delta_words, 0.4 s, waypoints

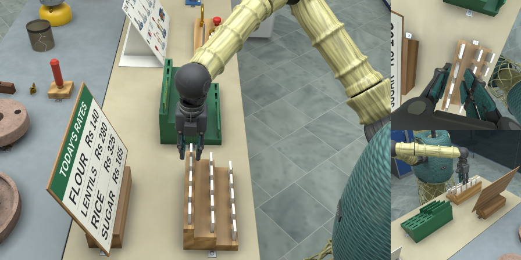R 3 833 815, -1 100 0, 100 1 -6, 30. Camera 1027, 1 68 73, 100 -2 0

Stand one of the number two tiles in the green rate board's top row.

R down 14 near 2 ccw 3
